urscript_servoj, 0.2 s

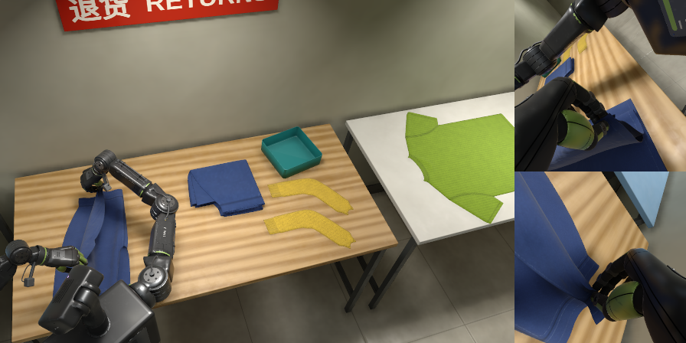R joints 82 49 -63 65 85 -79 -49, 608 -369 107, 12 -29 -95, 54 82 -19, 0, tips 16 44 122, 19 60 125, 4 57 125, -12 53 122, -28 55 109. L joints 85 18 -66 105 117 -72 -33, 301 -83 177, -9 -16 -98, 51 84 -18, 0, tips 15 -44 122, 20 -59 125, 5 -59 125, -13 -53 122, -28 -54 109. Torso joints 296. Base. Camera -587 133 1673, 39 -51 -77, -74 -67 8
servoj([1.4399, 0.8550, -1.0929, 1.1373, 1.4884, -1.3829, -0.8629]) # right
rq_move(255) # right
set_thumb([0.016, 0.044, 0.122]) # right
set_index([0.019, 0.060, 0.125]) # right
set_middle([0.004, 0.057, 0.125]) # right
set_ring([-0.012, 0.053, 0.122]) # right
set_little([-0.028, 0.055, 0.109]) # right
servoj([1.4910, 0.3126, -1.1568, 1.8396, 2.0427, -1.2580, -0.5764]) # left
rq_move(255) # left
set_thumb([0.015, -0.044, 0.122]) # left
set_index([0.020, -0.059, 0.125]) # left
set_middle([0.005, -0.059, 0.125]) # left
set_ring([-0.013, -0.053, 0.122]) # left
set_little([-0.028, -0.054, 0.109]) # left
set_torso([0.296])
set_base([0.000, 0.000, 0.0000])

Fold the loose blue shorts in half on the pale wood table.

servoj([1.4499, 0.8394, -1.1064, 1.1266, 1.4709, -1.4002, -0.8681]) # right
set_thumb([0.019, 0.069, 0.109]) # right
set_index([0.020, 0.043, 0.119]) # right
set_middle([0.004, 0.049, 0.122]) # right
set_ring([-0.012, 0.054, 0.122]) # right
set_little([-0.027, 0.055, 0.109]) # right
servoj([1.4726, 0.3086, -1.1606, 1.8461, 2.0342, -1.2383, -0.5773]) # left
set_thumb([0.019, -0.068, 0.110]) # left
set_index([0.020, -0.042, 0.118]) # left
set_middle([0.004, -0.050, 0.121]) # left
set_little([-0.027, -0.054, 0.109]) # left
set_base([0.000, 0.000, -0.0001])
